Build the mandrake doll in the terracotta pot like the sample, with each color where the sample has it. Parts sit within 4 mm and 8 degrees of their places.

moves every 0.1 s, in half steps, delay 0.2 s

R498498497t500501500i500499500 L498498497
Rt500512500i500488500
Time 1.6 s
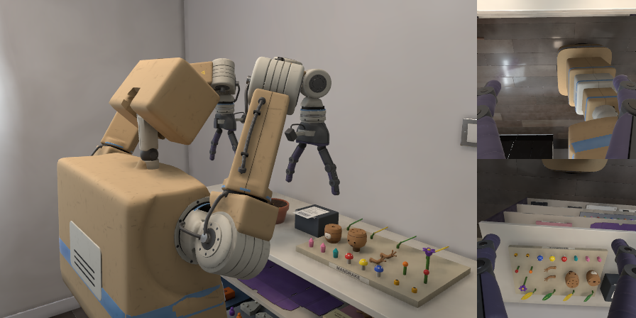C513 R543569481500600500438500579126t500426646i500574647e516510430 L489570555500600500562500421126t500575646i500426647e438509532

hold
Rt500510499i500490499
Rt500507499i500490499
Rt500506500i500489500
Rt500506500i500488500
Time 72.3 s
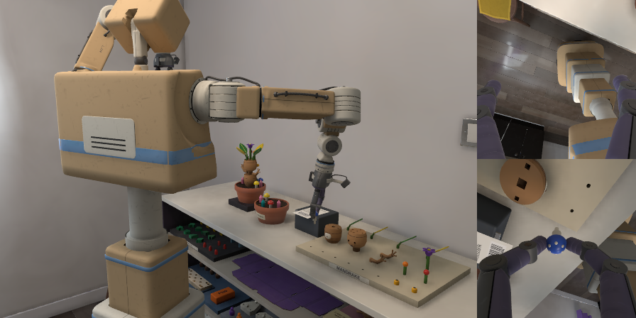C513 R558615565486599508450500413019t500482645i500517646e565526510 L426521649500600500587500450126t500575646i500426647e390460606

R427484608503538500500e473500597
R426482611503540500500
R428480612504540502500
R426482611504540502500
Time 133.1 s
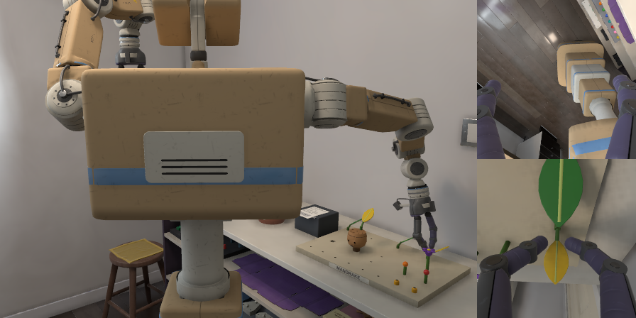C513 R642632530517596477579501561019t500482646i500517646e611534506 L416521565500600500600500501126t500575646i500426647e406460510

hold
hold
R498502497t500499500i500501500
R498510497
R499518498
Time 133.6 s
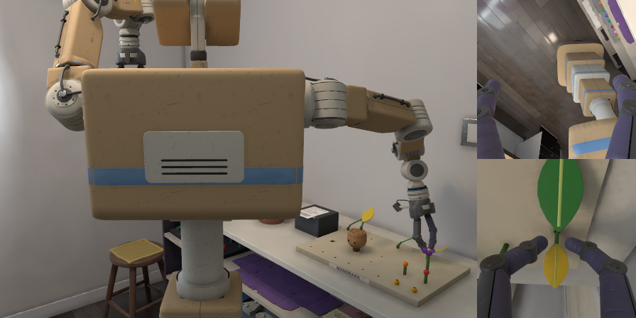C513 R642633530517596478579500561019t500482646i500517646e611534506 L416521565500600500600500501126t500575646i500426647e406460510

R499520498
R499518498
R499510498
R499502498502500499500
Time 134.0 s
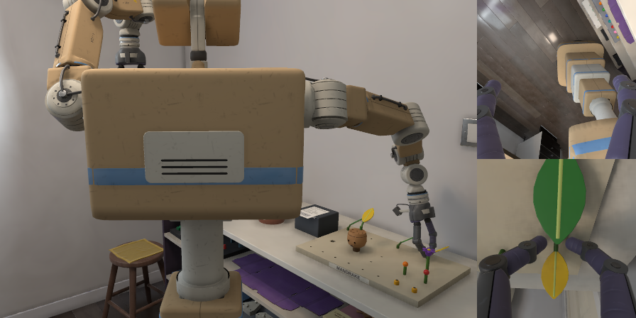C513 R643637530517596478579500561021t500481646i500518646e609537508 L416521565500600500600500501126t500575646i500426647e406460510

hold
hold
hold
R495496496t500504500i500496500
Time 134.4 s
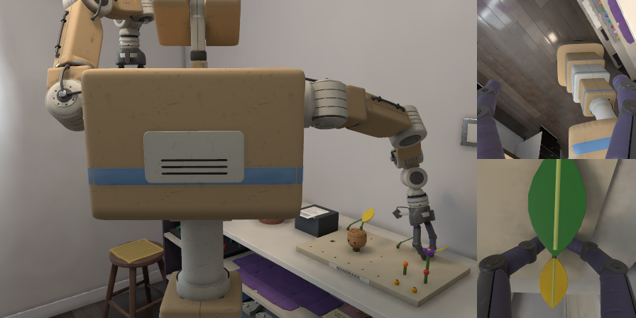C513 R643639531517596478579500561020t500481646i500518646e608539509 L416521565500600500600500501126t500575646i500426647e406460510

R494496495
Rt500504500i500496500
Rt500504500i500496500
Rt500504500i500496500
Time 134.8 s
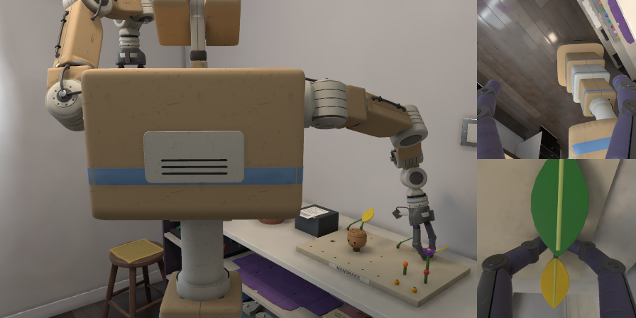C513 R642639530517596478579500561013t500485646i500515646e609538508 L416521565500600500600500501126t500575646i500426647e406460510

Rt500504500i500496500
Rt500504500i500495500
Rt500501499i500498499
R498492497t500503498i500493497
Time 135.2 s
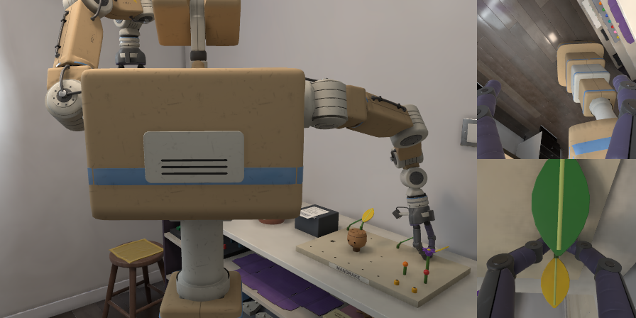C513 R642639530517596478579500561006t500488646i500512647e609538508 L416521565500600500600500501126t500575646i500426647e406460510

R498484497t500506497i500490495
R498468497t500504499i500494498
R495452496498496501500t500502499i500497499
R487438499496476508500e513458491
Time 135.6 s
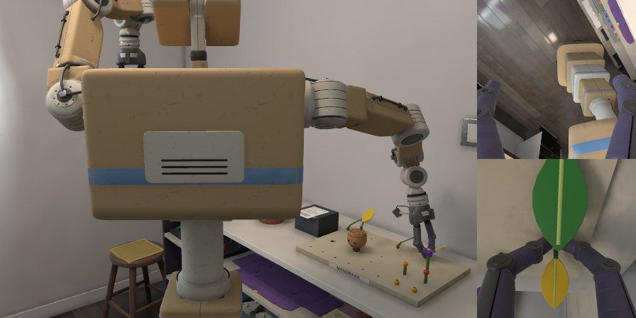C513 R643636530517596478579500561005t500489645i500510646e610536507 L417521565500600500600500501126t500575646i500426647e406460510

R481430501492452516500
R477440502489430522500t500503499
R472458502488418525500i500495498
R468470503488412528500t500504499i500494498
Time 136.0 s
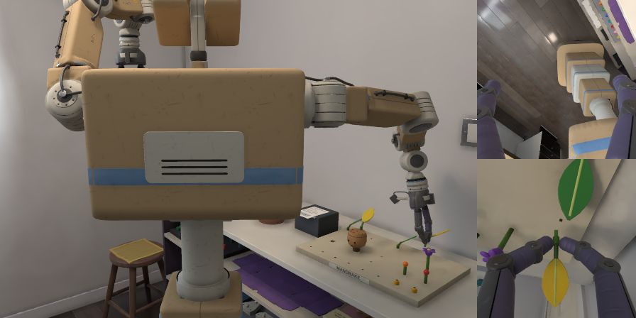C513 R639623531514597479556510582005t500488645i500510646e613528503 L416521565500600500600500501126t500575646i500426647e406460510

R468476503489412530500t500505498i500493497
R466478507491408529500
R465480505494408529500t500505498i500492497
R463484504495408528500t500505498e499482508
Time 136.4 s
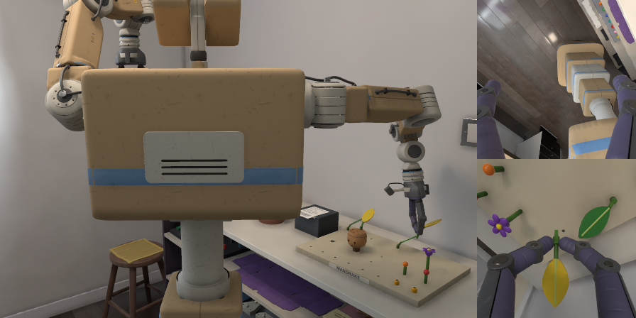C513 R633619533508597479492522597004t500489645i500510646e614524503 L416521565500600500600500501126t500575646i500426647e406460510

R463484504495406528500e495482511
R463484507498410528500
R463486507498410528500
R465486505501408529500
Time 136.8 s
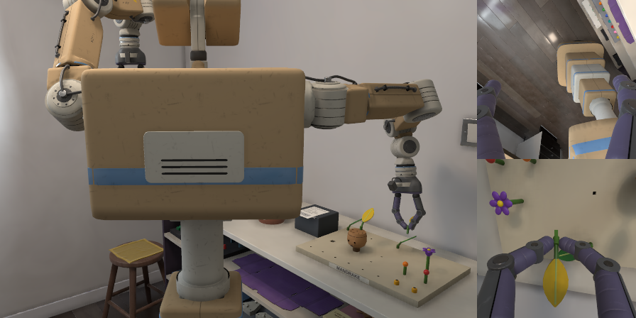C513 R627616534503598479436518575004t500489645i500510646e614522503 L416521565500600500600500501126t500575646i500426647e406460510

R465486505501410529500
R462486505502408528500
R461486508505408528500
R463486507508408529500
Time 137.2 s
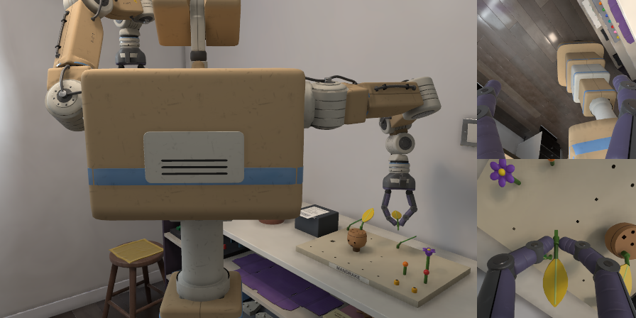C513 R619614536496598479402500519004t500489645i500510646e613520504 L416521565500600500600500501126t500575646i500426647e406460510

R465488505508408529500
R465488505510410527500e491488511
R462486505511408526500e493484510
R462486505512408528500
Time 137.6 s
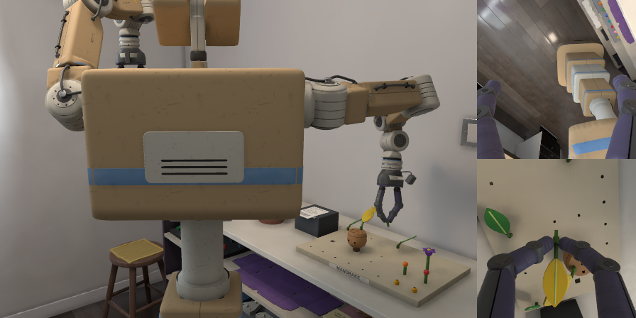C513 R612612537490597480413482455004t500489645i500510646e613519504 L416521565500600500600500501126t500575646i500426647e406460510

R465486505514410527500
R465488505517410527500
R463488507517410527500
R462490505517410527500
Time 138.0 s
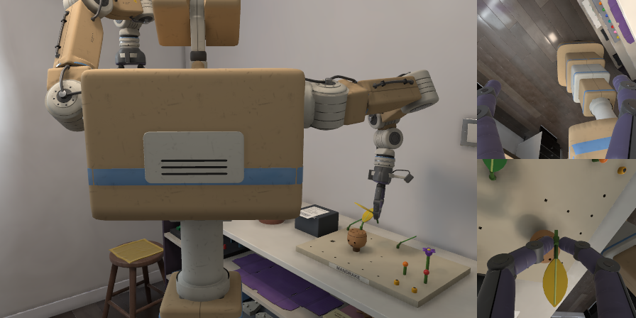C513 R603610539484597481472477407004t500489645i500510646e612516505 L416521565500600500600500501126t500575646i500426647e406461510

R462490505518412526500
R459494507520414525500
R456500507521424522500
R462520505514448517500e496524512
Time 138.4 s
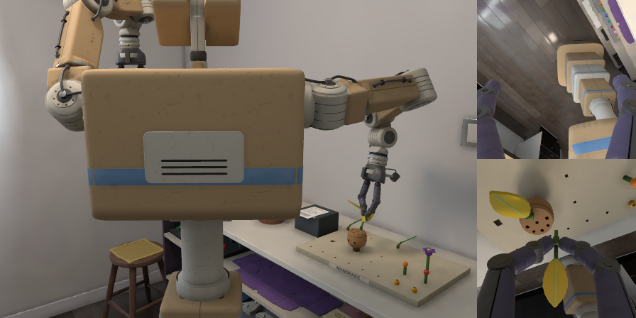C513 R595609541478596481538490408004t500489645i500510646e611514507 L416521565500600500600500501126t500575646i500426647e406461510

R475538503509472509500e493534515
R487540499503488505500i500494498e493530515
R494528499t500504499i500495498e495522511
R498514497502500499500t500503499
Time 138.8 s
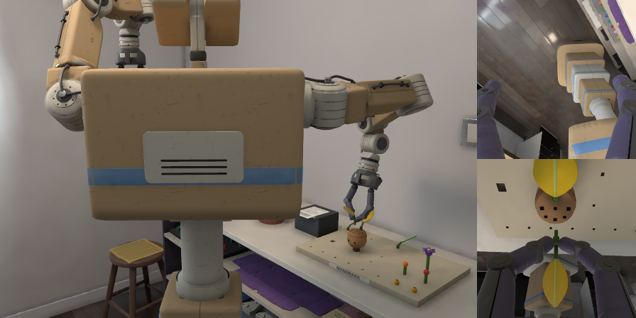C513 R590614542475595481561500421004t500489645i500510646e611518509 L416521565500600500600500501126t500575646i500426647e406460510

Rt500502500i500497499
Rt500502499
hold
hold
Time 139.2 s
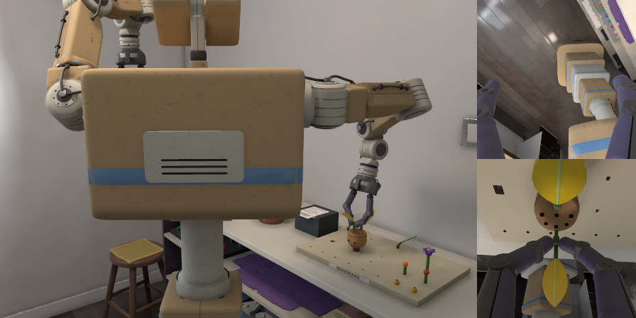C513 R590617542475595481561500421005t500489646i500510646e610521509 L416521565500600500600500501126t500575646i500426647e406460510

R498502501497502502500
R498506501
R497506500497500502500
hold
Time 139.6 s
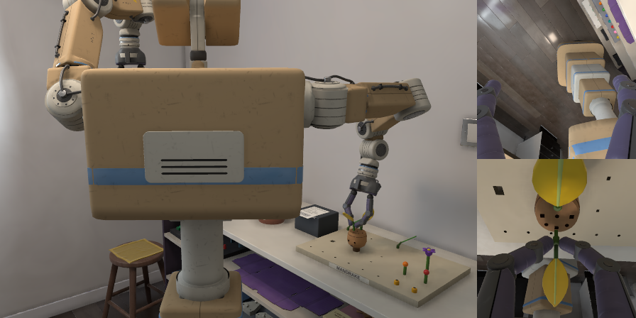C513 R590618543474595480561500420005t500489646i500510646e609522511 L416521565500600500600500501126t500575646i500426647e406460510

R499500496
R498500497
R498502497
hold
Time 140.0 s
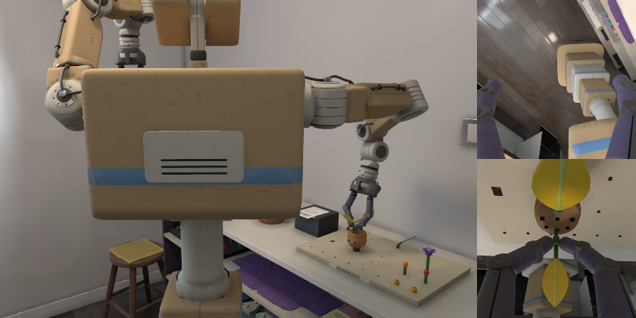C513 R590619543474594479561500421005t500489646i500510646e609522511 L416521565500600500600500501126t500575646i500426647e406460510

R499500498
R499500498
R498502497
R498504497
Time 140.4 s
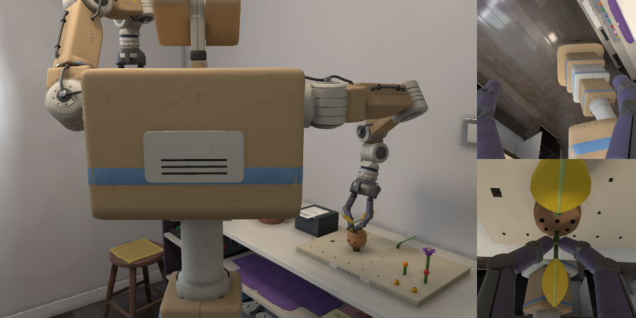C513 R590620543474594479561500421005t500489646i500510646e609522511 L416521565500600500600500501126t500575646i500426647e406460510

R498506497
R499504498
hold
hold
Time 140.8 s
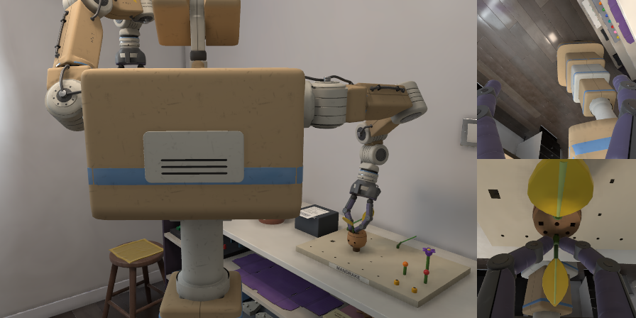C513 R590622543474594479561499421005t500489646i500510646e608523512 L416521565500600500600500501126t500575646i500426647e406460510

hold
Rt500501499i500498499
R496494498t500501500i500499500
Rt500498500i500502500
Rt500496500i500504500
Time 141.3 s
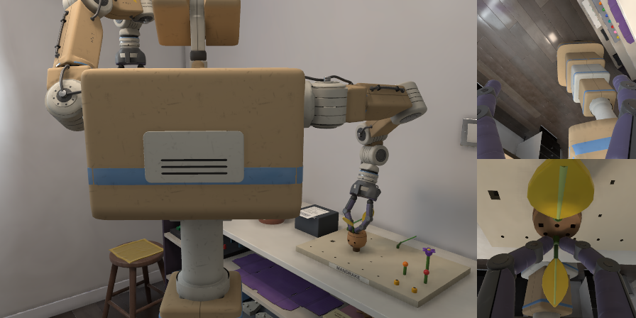C513 R590622543474594479561500421005t500488645i500510646e608523512 L416521565500600500600500501126t500575646i500426647e406460510

Rt500494500i500507500
R498494497
R498478497
R499460498500502500500i500501500
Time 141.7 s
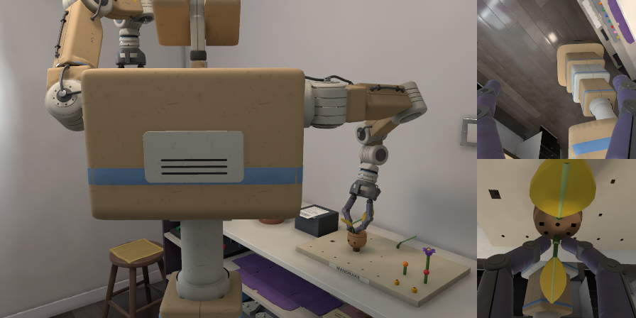C513 R590622543474594479561500421013t500484646i500514646e608523512 L416521565500600500600500501126t500575646i500426647e406460510

R499448506499512498500
R500448514495526493500
R503464525489552488500
R504484534486576483500
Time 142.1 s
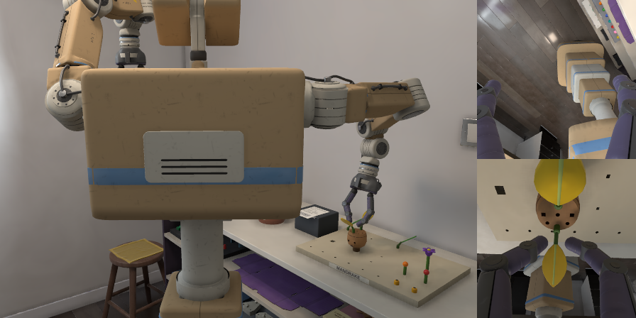C513 R590614544473594481556499417019t500482646i500518647e610519510 L416521565500600500600500501126t500575646i500426647e406460510

R503498532483588483500
R504500529483592483500
R504502527484592484500
R504504527486592483500
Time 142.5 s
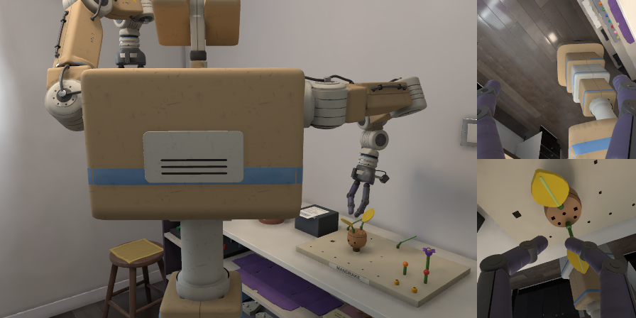C513 R591611550474595484513487402019t500482646i500518647e608520512 L416521565500600500600500501126t500575646i500426647e406460510

R501504526487592485500
R501504526486592488500
R503506525486592490500
R504506527486594490500
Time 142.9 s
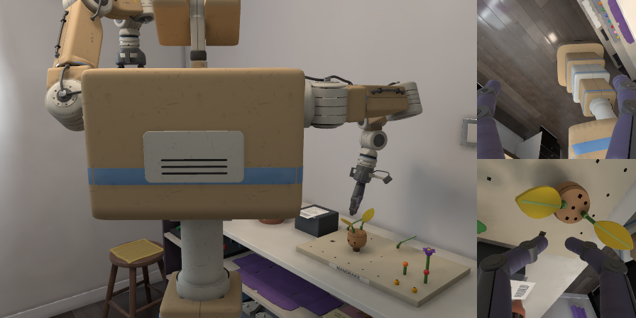C513 R592613556476597490447478418019t500482646i500518647e607523514 L416521565500600500600500501126t500575646i500426647e406460510

R503506525486594490500e487506516
R501506526487594492500e486508512
R502504528488594494500
R503506525489594495500
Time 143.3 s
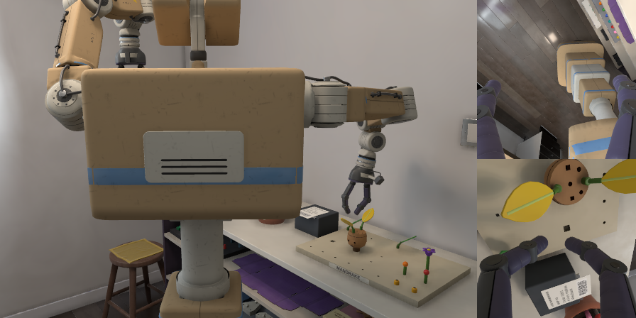C513 R594615563478597495405478479019t500482646i500518647e605526517 L416521565500600500600500501126t500575646i500426647e406460510

R503506525489596495500
R503506525489594498500
R503506525490594500500
R503506525491594501500
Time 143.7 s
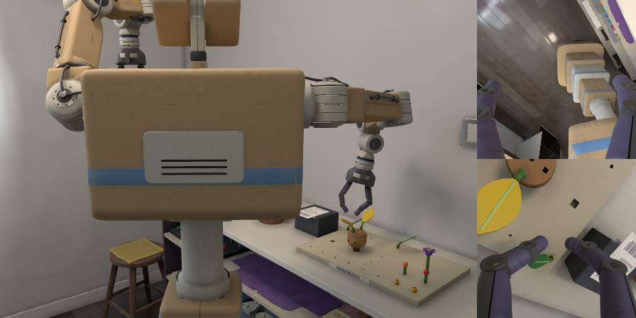C513 R595617569481598501413482546019t500482646i500518647e603529519 L416521565500600500600500501126t500575646i500426647e406460510

R503506525491596501500
R503506525492594503500
R501508526492592506500
R503510525492594506500
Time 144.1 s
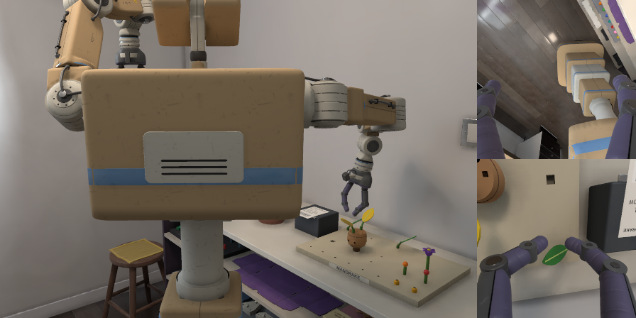C513 R596619575482598507463487592019t500482646i500518647e600533520 L416521565500600500600500501126t500575646i500426647e406460510

R502510523493592507500
R502510523493592507500
R502512523494592509500
R502516523495586511500
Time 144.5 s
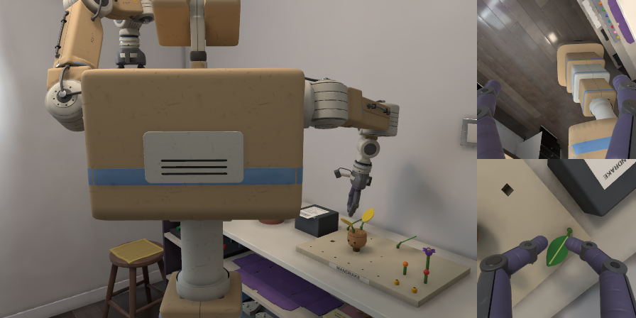C513 R597622582484598513530493595019t500482646i500518647e596537524 L416521565500600500600500501126t500575646i500426647e406460510

R501532519496568508500e448516534
R499540516496544505500
R500532510501522502500
R501520504
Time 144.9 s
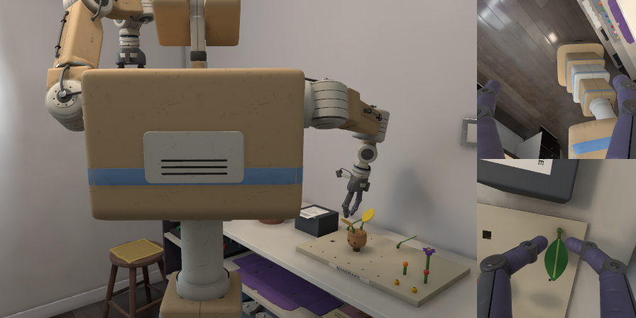C513 R598627586485598516573500568019t500482646i500518647e590540528 L417521565500600500600500501126t500575646i500426647e406460510

R500512493
hold
R498496494
hold
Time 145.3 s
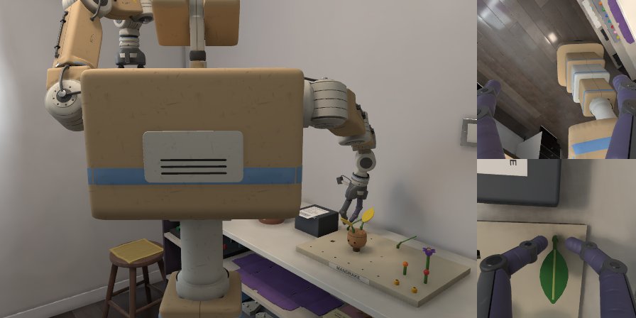C513 R598633588486597518580500561019t500482646i500518647e582543532 L416521565500600500600500501126t500575646i500426647e406460510

hold
R494500492
R494508492
R496516491
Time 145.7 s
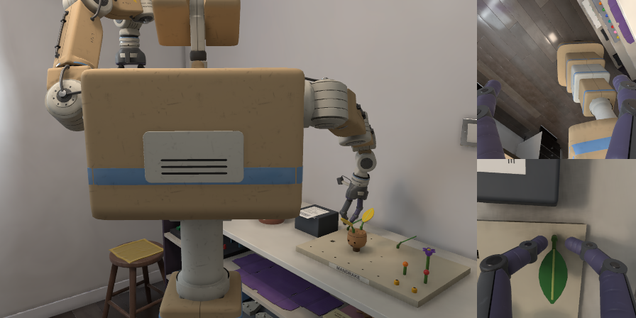C513 R598633588486597518580500561019t500482646i500518647e582543532 L416521565500600500600500501126t500575646i500426647e406460510

R495518493
R495514493
R495508493
R495502493
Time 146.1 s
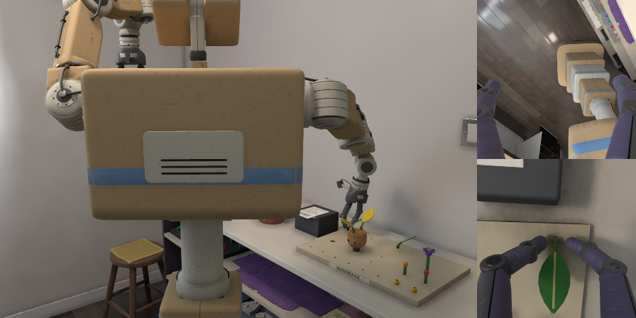C513 R598637588486597518579500561019t500482646i500518647e581545532 L416521565500600500600500501126t500575646i500426647e406460510

hold
hold
hold
hold
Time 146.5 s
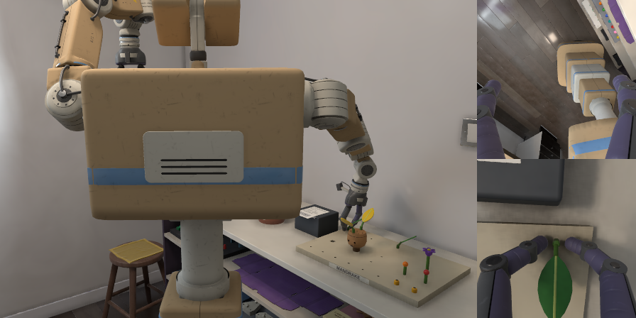C513 R598639588486597518579500561019t500482646i500518647e580546532 L416521565500600500600500501126t500575646i500426647e406460510

R497496492500498500500t500504500i500495500
hold
Rt500504500i500495500
Rt500504500i500494500
Rt500504500i500494500
Rt500504500i500494499
